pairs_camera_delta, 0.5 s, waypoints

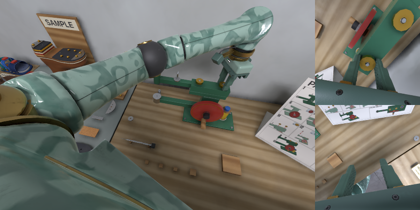R 492 149 238, 11 47 88, 81 47 -35, 49. L 255 -81 528, 0 61 79, -16 -78 61, 29. Base. Head 36 52. Camera 602, 0 -61 -79

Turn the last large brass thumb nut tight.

R: position x=+0 y=+1 z=+0 rotation rx=+0.1 ry=-0.2 rz=-0.1 | L: position x=+1 y=+0 z=-1 rotation rx=+0.1 ry=+9.5 rz=+12.3 grip=-29 | base forward=+0 left=+0 turn_left=+0.0
